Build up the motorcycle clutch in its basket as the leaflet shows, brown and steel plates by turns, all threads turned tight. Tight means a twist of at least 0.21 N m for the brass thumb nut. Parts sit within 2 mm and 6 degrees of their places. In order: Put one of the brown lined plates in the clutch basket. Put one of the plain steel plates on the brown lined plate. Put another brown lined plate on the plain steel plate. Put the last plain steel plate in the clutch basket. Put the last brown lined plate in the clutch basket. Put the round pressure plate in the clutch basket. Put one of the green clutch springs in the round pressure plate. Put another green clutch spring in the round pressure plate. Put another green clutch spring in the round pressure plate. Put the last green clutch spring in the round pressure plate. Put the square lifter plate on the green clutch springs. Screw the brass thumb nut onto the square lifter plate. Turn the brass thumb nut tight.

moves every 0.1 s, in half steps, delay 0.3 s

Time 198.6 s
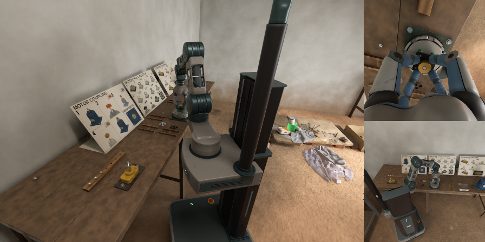C529 R495633551500600500571500429037t500472657i528500657m500528657r473500657e512532491

R501500498500388500500
R498500499500388500500
R499500502500388500500
R502500501500388500500e519504506
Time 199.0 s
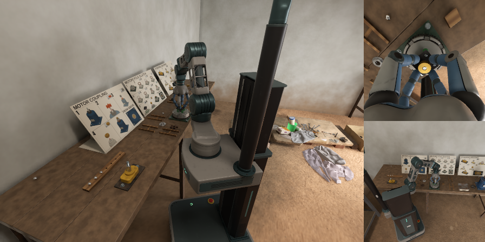C529 R495633551500600500600500498037t500472657i528500657m500528657r472500657e515533491

R500500500500388500500
R501498498500388500500
R498498499500388500500
R500500500500386500500
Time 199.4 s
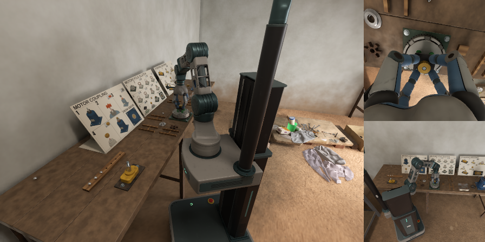C529 R495633551500600500569500573037t500472657i528500657m500528657r472500657e519533492

R502500501498388499500
R500500500498388499500
R500500500500388500500e514506504
R500500500500388500500
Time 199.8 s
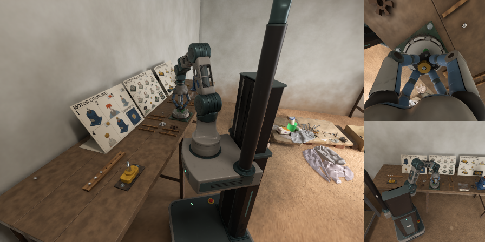C529 R495633551500600500493500600037t500472657i528500657m500528657r472500657e520534492

R501500498500388500500
R498500499500388500500
R500500500500388500500
R502500501500388500500
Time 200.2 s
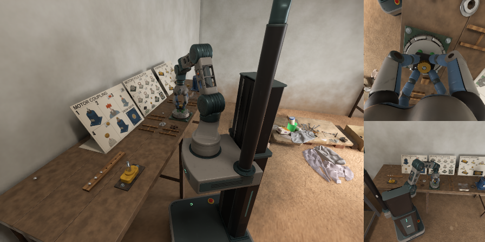C529 R495633551500600500422500562037t500472657i528500657m500528657r472500657e522535493

R500500500500388500500e511508500
R498500499500386500500
R500500500500386500500
R500498500500388500500
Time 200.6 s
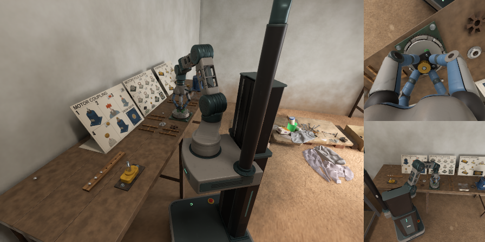C529 R495633551500600500401500485037t500472657i528500657m500528657r472500657e524536493

R500500500500388500500
R500500500502388501500
R500500500502388501500
R500500500500394500500e511508500
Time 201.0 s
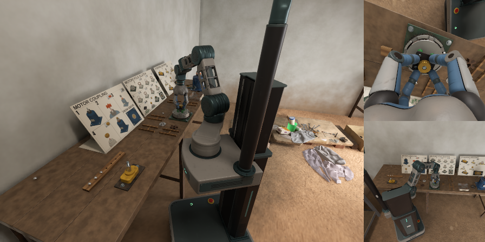C529 R495633551500600499445500417037t500472657i528500657m500528657r472500657e525537493

R500500500500430500500
R500500500500472500500
hold
hold
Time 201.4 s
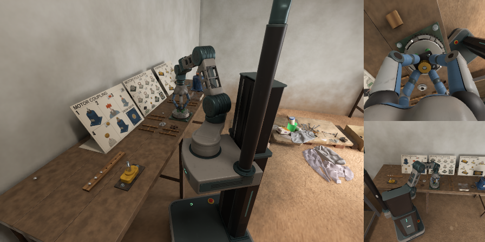C529 R495633551500600500519500402037t500472657i528500657m500528657r472500657e526538494

Rt500504500i496500500m500496500r504500500
Rt500505500m500495500r505500500
Rt500505500i496500500
Rt500505500i496500500m500495500r505500500
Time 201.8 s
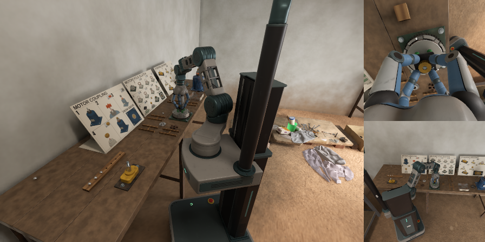C529 R495633551500600500525500403037t500472657i528500657m500528657r472500657e526538494

Rt500501500i495500500m500500501r504500500
Rt500503498i495500498m500495498r504500498
Rt500507496i489500495m500488494r510500495
Rt500512494i483500491m500482490r516500491
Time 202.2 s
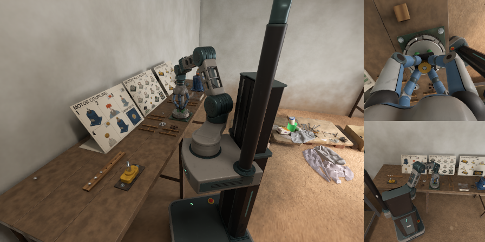C529 R495633551500600500524500403029t500477658i524500658m500524658r477500658e526538494

R500498500502504501500m500482491r517500492
R500498500502540501500i483500491r516500492
R500498500500584500500
R500498500500608500500t500512495i483500491m500482491r517500492
R500498500500612500500r517500491
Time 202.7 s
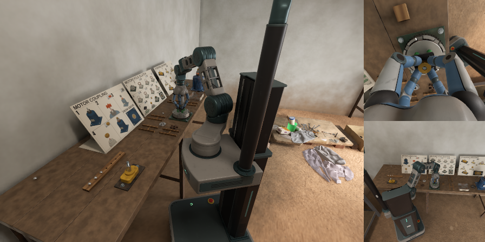C529 R495633551500600500520500402026t500478657i523500657m500522657r478500657e526538493

R500498500500612500500
R500498500500612500500e497498501
R499498497500614500500i482500491
R499498497500614500500
